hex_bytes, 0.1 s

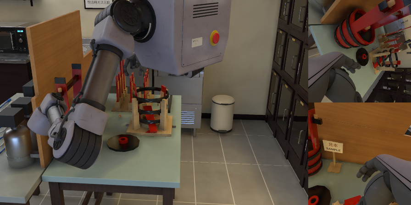R -107 486 1657, -3 93 -37, -93 12 36, 62, tips 15 9 124, 24 85 126, 5 86 126, -11 40 66, -27 38 60. L -228 509 1109, 87 8 49, 41 -67 -62, 96, tips 15 12 123, 26 -105 124, 5 -106 125, -16 -106 122, -40 -102 103. Base. Camera 795, 0 37 93, 100 0 0

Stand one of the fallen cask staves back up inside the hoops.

8288207EF84C7747555B3800800800800800800800800800800800800800800800800800800800800800000800800800800800800800800800800800800800800800800800800
